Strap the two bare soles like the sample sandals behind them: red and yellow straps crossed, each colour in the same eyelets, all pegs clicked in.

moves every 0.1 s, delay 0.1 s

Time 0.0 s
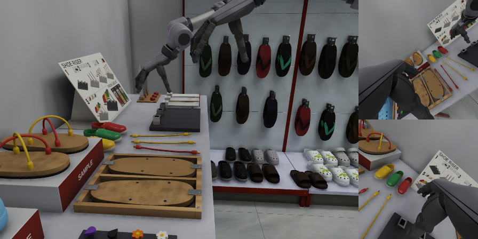C520 R475556493500600500400500507096t515488623i526605624m505606625r484606622l460602603e564469527 L525517410500600500600500493096t515512623i526395624m505394625r484394622l460398603e628484391

hold
Rm500498500
Rm500481499r501490501l500498501
Rm500456485r504458494l505476507
Rm500446462r505437467l511447495
Ri500499500m500461457r503451447l512441467
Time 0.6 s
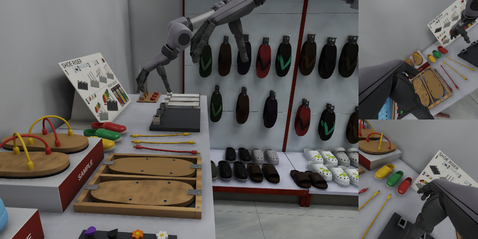C520 R475556493500600500400500507091t515488623i526605624m505582622r486588622l462594607e564469527 L525517410500600500600500493096t515512623i526395624m505394625r484394622l460398603e628484391

Rm500484471r501480455l507464454
Rl501492467
Ri500501500m500499494r500501493l499502486
Rm500500495l500501494
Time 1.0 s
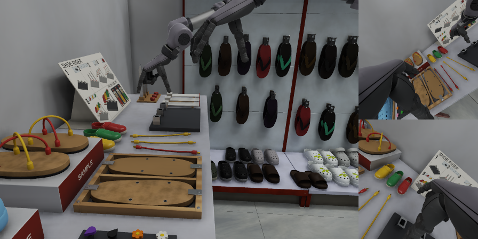C520 R475556493500600500400500507071t515488623i526604625m505543579r489540568l473536565e564469527 L525517410500600500600500493096t515512623i526395624m505394625r484394622l460398603e628484391

Rr500500499
Lr501511501l500502501
Lr504542494l505524507
Lr505562467l511553495
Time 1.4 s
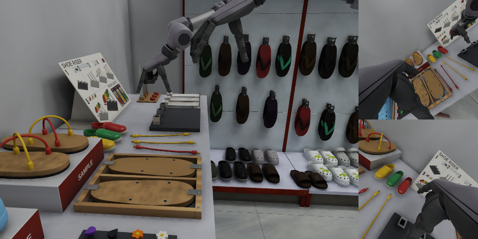C520 R475556493500600500400500507072t515488623i526605625m505543574r489540566l473537560e564469527 L525517410500600500600500493096t515512623i526395624m505394625r484397622l460399604e628484391

Lr503548448l512559467
Lr501520459l507536454
Lr500503479l501508467
Lr500500492l499498486
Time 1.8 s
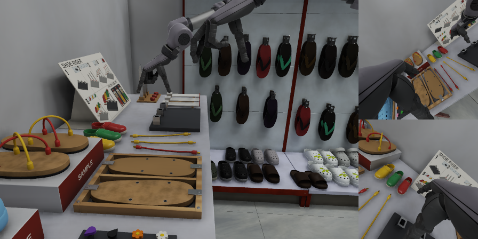C520 R475556493500600500400500507072t515488623i526605625m505543574r489540566l473537560e564469527 L525517410500600500600500493096t515512623i526395624m505394625r489460574l474464575e628484391

Ll500499494
B501503502
B505511506
B510523513
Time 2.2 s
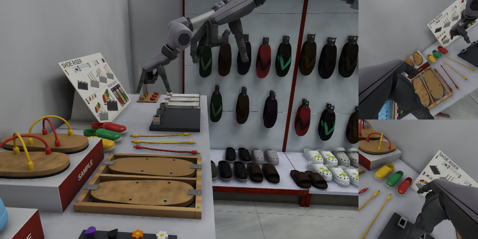C520 R475556493500600500400500507072t515488623i526605625m505543574r489540566l473537560e564469527 L525517410500600500600500493096t515512623i526395624m505394625r489460567l473462560e628484391

B514535519
B517544524
B520551528
B522556531
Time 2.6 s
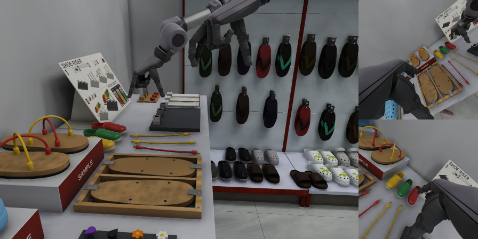C520 R469556471500600500400500502072t515488623i526605625m505543574r489540566l473537560e556469510 L524517391500600500600500498096t515512623i526395624m505394625r489460566l473463560e627484378

B524560533
B524560534
B523558533
B521554530
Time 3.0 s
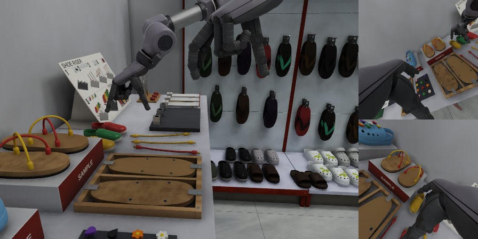C520 R460556430500600500400500492072t515488623i526605625m505543574r489540566l473537560e543469478 L522517356500600500600500508096t515512623i526395624m505394625r489460566l473463560e627484353

B519548526
B516540522
B512529517
B507518511
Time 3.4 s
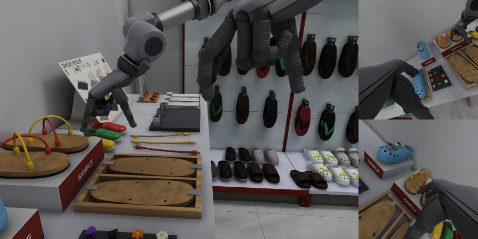C520 R457556396500600500401500484072t515488623i526605625m505543574r489540566l473537560e535469450 L524517327500600500599500516096t515512623i526395624m505394625r489460566l473463560e629484332

B503508505
hold
hold
hold
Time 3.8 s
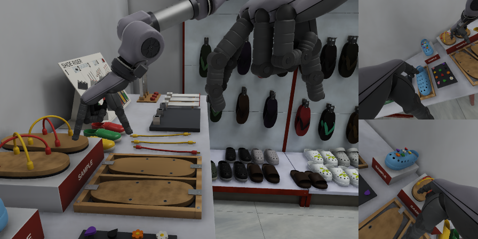C520 R456556388500600500402500482072t515488623i526605625m505543574r489540566l473537560e533469443 L526517320500600500598500518096t515512623i526395624m505394625r489460566l473463560e630484328

hold
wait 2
R499500501
R494499503500501503500
R485496508499502508500
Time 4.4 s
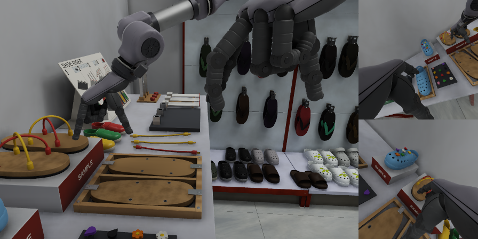C520 R456556388500600500402500482072t515488623i526605625m505543574r489540566l473537560e533469444 L526517321500600500598500518096t515512623i526395624m505394625r489460566l473463560e630484328

R475493514497502513500
R467490521496502517500
R461485525495501522500
R459479527494499525500
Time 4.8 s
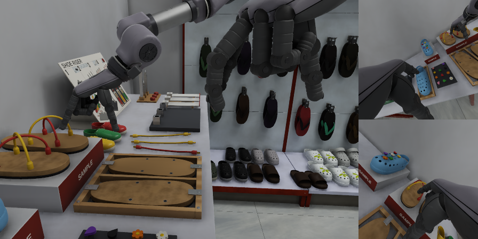C520 R445553394482598497403482485072t515488623i526605625m505543574r489540566l473537560e534472447 L526517321500600500598500518096t515512623i526395624m505394625r489460566l473463560e630484328

R462474528493496527500
R467470527493491527500
R475468526494485526500
R485467521495481522500e506513522
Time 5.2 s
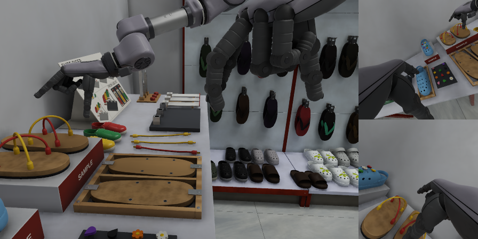C520 R427542405447584485418445483072t515488623i526605625m505543574r489540566l473537560e535477455 L526517321500600500598500518096t515512623i526395624m505394625r489460566l473463560e630484328

R494466516496476518500e507512520
R502467511499472512500
R507469512503472507500
R511473513507473501500
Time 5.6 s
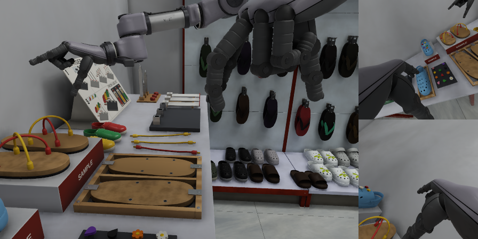C520 R423527411437566459445425462072t515488623i526605625m505543574r489540566l473537560e537482464 L526517321500600500598500518096t515512623i526395624m505394625r489460566l473463560e630484328

R514480518511475495500
R514487524514480490500
R513492531516486488500
R512495535517491486500
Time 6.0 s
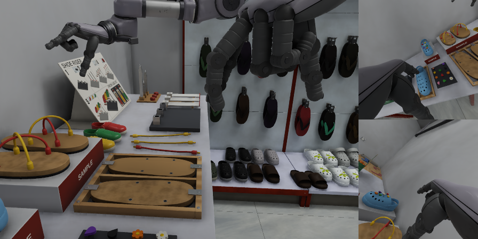C520 R430518419458576451460436435072t515488623i526605625m505543574r489540566l473537560e536482471 L526517321500600500598500518096t515512623i526395624m505394625r489460566l473463560e630484328

R511497535516496486500
R509496533515499488500
R508497528512501490500
R505497521508502493500
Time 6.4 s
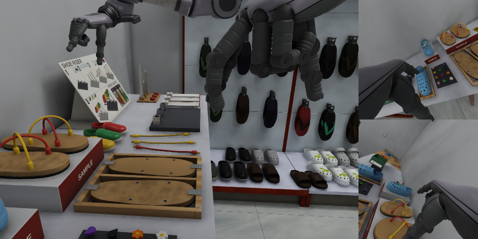C520 R435517434477592469456462419072t515488623i526605625m505543574r489540566l473537560e535482475 L526517321500600500598500518096t515512623i526395624m505394625r489460566l473463560e630484328

R503498513505502496500
hold
R500500500501500499500
hold
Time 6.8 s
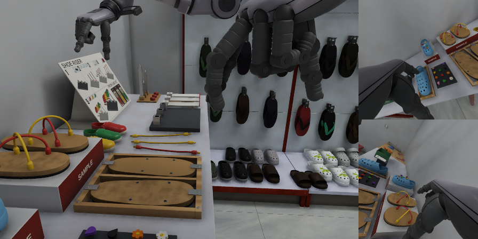C520 R437517441483596477452472417072t515488623i526605625m505543574r489540566l473537560e535482477 L526517321500600500598500518096t515512623i526395624m505394625r489460566l473463560e630484328

hold
R504505500501499499500t500501500i500499500 L489498504500502499500t500499500i500501500m500501500
R508511501502498499500t500504501i500495501 L477496509499504498500t500496501i500504501m500505500
R511516503503498498500t500507501i499492501 L462493516499505497500t500492501i499507501m500508500
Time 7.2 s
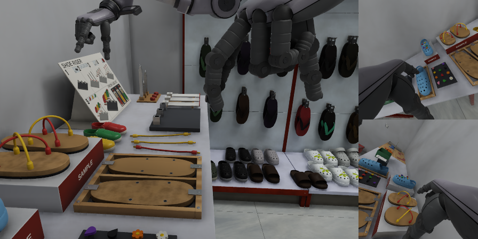C520 R438517441485596478452473416071t515488623i526604625m505543574r489540566l473537560e535482476 L524517321501600500599499517096t515512623i526395625m505394625r489460566l473463560e627486330

R516521504504498497500t500510501i499491501 L453491520499506496500t500490501i499509501m500510500
R517522503504498497500t500511500i499491500 L448490522498507496500t500490500i499510500m500510500
R517523503504498498500t500511500i499490500 L449490521498507496500t500490500i499510500m500511500
R517523503505498498500t500510500i499490500 L449490522498506496500t500490500i499510500m500511500
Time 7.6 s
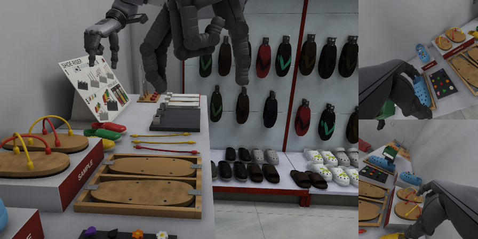C520 R444526443489598483454479414054t515499624i525593626m505543574r489540566l473537560e539485476 L505513329506600498600494508080t515501624i525406626m505406625r489460566l473463560e598496349

R518523503505498497500t500510500i499490500 L449490522498506496500t500489500i499510500m500511500
R518523503504497497500t500511500i499490500 L448490522498507496500t500489500i499510500m500510500
R517523503504497497500t500511500i499489500 L450490521498507496500t500489500i499510500m500510500
R518524503504498497500t500509500i499489500 L448490521499507496500t500490500i499510500m500511500
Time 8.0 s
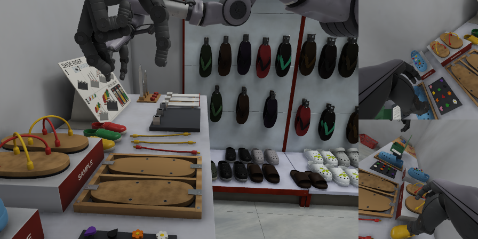C520 R452536444492599489456487411034t515512624i523580626m505543574r489540566l473537560e544488476 L483509338512599495599488498053t515487624i524420626m505420625r489460566l473463560e570491364

R517523503504498497500t500508500i499489500 L448490521499506496500t500491500i499506500m500505500
R517523504505498497500t500508500i500494500 L449490521498506497500t500498500i499506500m500505500
R516521504505498497500t500499500i500497499 L453491520498506497500t500497500m500503500
R513517502504498498500t501510498i499486496m500500499r500500499l500500499 L463494516499506497500i500504499
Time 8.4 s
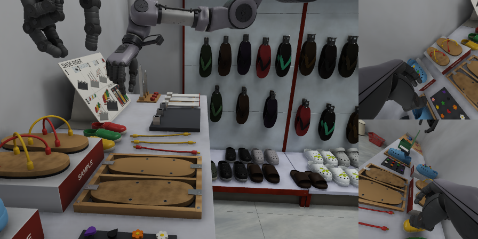C520 R460546446497600496459495409017t515524624i522567626m505543574r489540566l473537560e548490475 L461505347518598492598481489033t515477624i523430626m505429625r489460566l473463560e548476370

R508511500502498498500t500501500i500498500m500500501r500500501l500501500 L475496510499504498500t501487497i499507498m500506498r500500498l500500498
R505506500501499499500t499503500m500500501r500500501l500500501 L487499504499502500500t500498500i500500499m500501500r500500499l500499500
Rt500509498i500495498m500500499r500500499l500500499 L496500501i500498501l500500501
Rt499500500i500502500m500500499r500500499l500499500 Lr500500501l500500501
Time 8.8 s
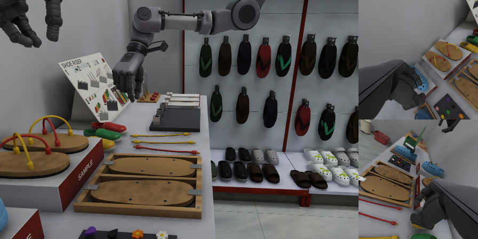C520 R464551447500600499461499408011t515527624i522563625m505543575r489540566l473538560e550491474 L449503352521597489596477482020t516470623i522436624m505434624r489460565l473462559e537465372

Rt500499501
Rm500500501r500500501l500500501
Ri500502501
hold
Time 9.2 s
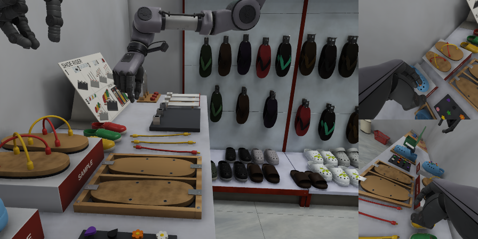C520 R464551447500600499461499408010t515529625i522564625m505543574r489540566l473537560e550491474 L449503352520597489596478483026t515474624i522432626m505432625r489460566l473462560e538465372

R500504500e499503500 L500504500e500503499
R500511500e499510500 L500511500e500510499
R500518500e499517500 L501518500e500517499
R500523500e499520500 L501523500e500521499
R500525500e499520500 L500525500e500521499
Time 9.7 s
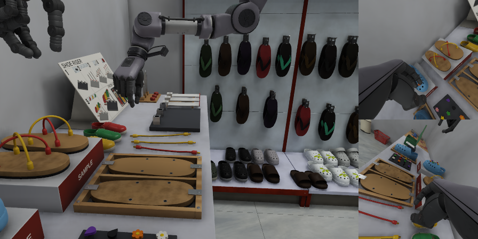C520 R464556447500600499461499408010t515529625i522565626m505543574r489540566l473537560e550495474 L449507352520597489596478483026t515474624i522432626m505432625r489460566l473462560e538469372

R500523500e499520500 L500523500e500520499
R500519500e500520500 L500520500e500519499
R500519500e500520500 L500519500e499519499
R500519500e500520500 L500518500e499519499
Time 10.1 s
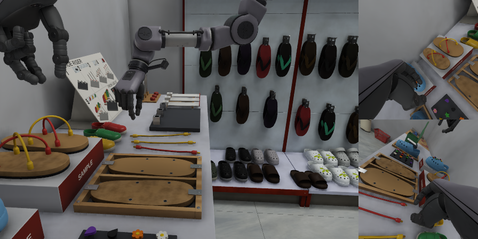C520 R464566447500600499461499408010t515529625i522565626m505543574r489540566l473537560e549503474 L449518352520597489596478483026t515474624i522432626m505432625r489460566l473462560e538478372

R500520500e500521500 L500519500e499520500
R500520500e500521500 L500521500e500520500
R500519500e500520500 L500520500e500519500
R500518500e500520500 L500518500e499519500
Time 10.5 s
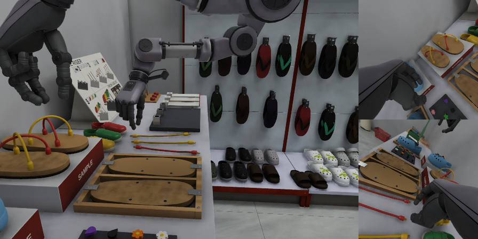C520 R464575447500600499461499408010t515529625i522565626m505543574r489540566l473537560e549512474 L449526352520597489596478483026t515474624i522432626m505432625r489460566l473462560e538487372

R500513500e501521500 L500513500e498518500
Re501513500 Le499511500
R500501500
hold
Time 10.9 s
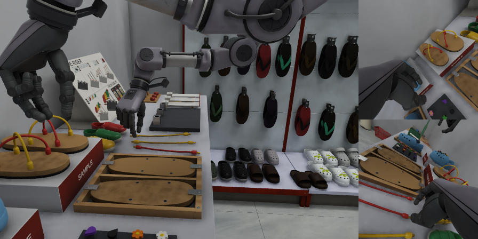C520 R464580447500600500461499408010t515529625i522565626m505543574r489540566l473537560e550520474 L449532352520597489596478483027t515474624i522432626m505432625r489460566l473462560e538494372

hold
hold
R501508501
R501515502
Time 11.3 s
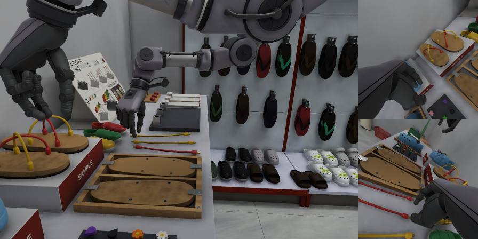C520 R464580447500600499461499408010t515529625i522565626m505543574r489540566l473537560e550520474 L449532352520597489596478483027t515474624i522432626m505432625r489460566l473462560e538494372

R501520503501501499500
R501522502
R501521501
R501519501t500503500i500498500
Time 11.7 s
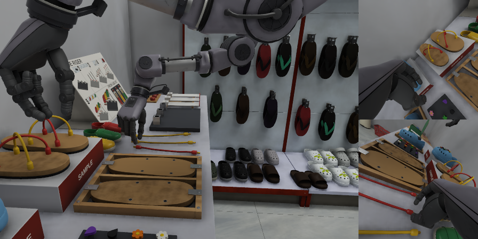C520 R464588448501600500460501408010t515529625i522565626m505543574r489540566l473537560e548519474 L449532352520597489596478483027t515474624i522432626m505432625r489460566l473462560e538494372

R500514500t500506500i499494500
R499508500t500506500
R501505500t500506500i500494500
Rt499507500i499494500
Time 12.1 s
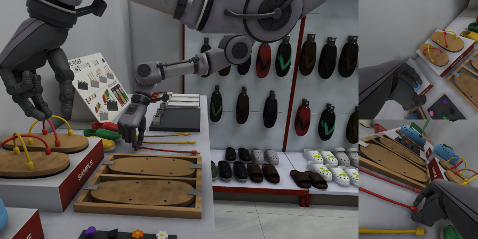C520 R464593448500600500460500408005t516532625i522560626m505543574r489540566l473537560e546518474 L449531352520597489596478483027t515474624i522432626m505432625r489460566l473462560e538494372

Rt499507499i499493499
Ri500495498
Rt500512496i499490496m500500498r500500498l500500498
Rt501518493i499484493m500500497r500500497
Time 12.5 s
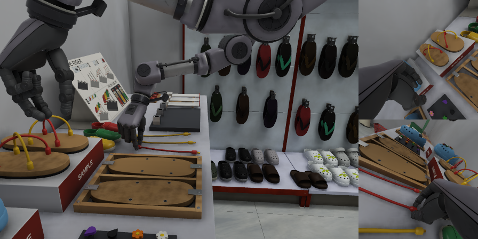C520 R464593448500600501460501408002t516534626i521557626m505543574r489540566l473537560e546518474 L449532352520597489596478483027t515474624i522432626m505432625r489460566l473462560e538494372

Rt502520492i499482492m500500497r500500497l500500497
Rt502520493m500500497r500500497
R502505500m500500497r500500497l500500498
Rm500500497r500500497l500500498
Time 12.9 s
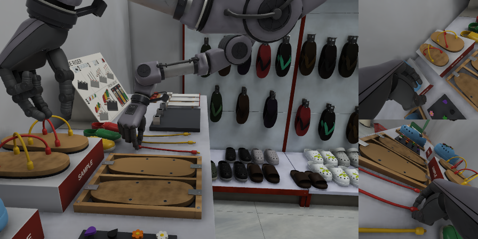C520 R464594448500600501460501408000t514535625i521556625m505544571r489540563l473537557e546518474 L449532352520597489596478483027t515474624i522432626m505432625r489460566l473462560e538494372

R502501500
R502496500t504520493m500500497r500501497l500500498
R501488500
R500478499t506519493m500500497r500501498l500501498
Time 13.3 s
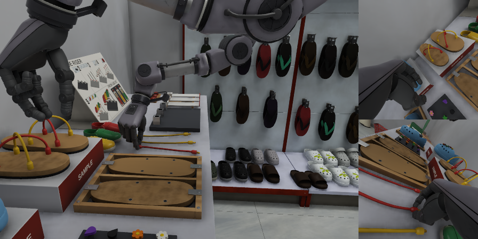C520 R464593448501600501460501408000t513536624i521556625m505544567r489540559l473537555e547518474 L449532352520597489596478483027t515474624i522432626m505432625r489460566l473462560e538494372

R499464498
R499452497500501500500m500501498r500501498l500501498
R497447496500502499500
R496446495499502498500
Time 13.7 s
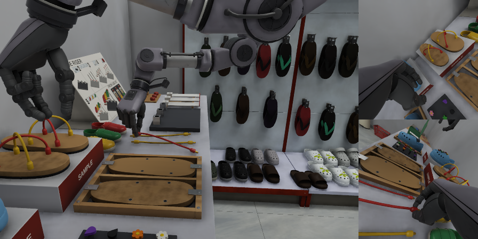C520 R464578447500600501459500409000t514535624i521556625m505544564r488542557l473538552e551520474 L449532352520597489596478483027t515474624i522432626m505432625r489460566l473462560e538494372

R495446493497506496500m500501499r500501500l500501499
R494446492496510494500
R492447490496512493500
R491448487495513492500
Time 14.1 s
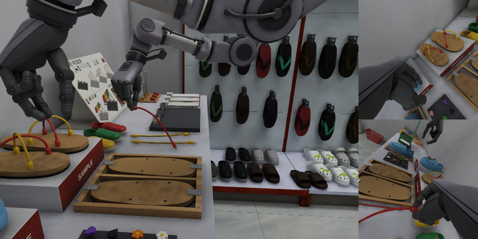C520 R462555444505600497451499413000t514535624i521556625m505545563r488543556l472539551e548519472 L449532352520597489596478483027t515474624i522432626m505432625r489460566l473462560e538494372

R488453481495513492500
R484457475495513493500t507520493l500501500
R479463467495513493500
R477472462495512493500
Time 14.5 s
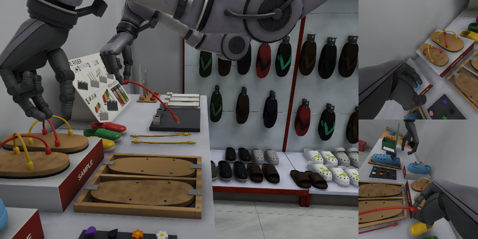C520 R458534436514598488435500424000t514535624i521556625m505545563r488543556l472540551e540513465 L449532352520597489596478483027t515474624i522432626m505432625r489460566l473462560e538494372

R475479457495512493500
R474485456496513493500
R473488455496513493500
R473492455495513494500
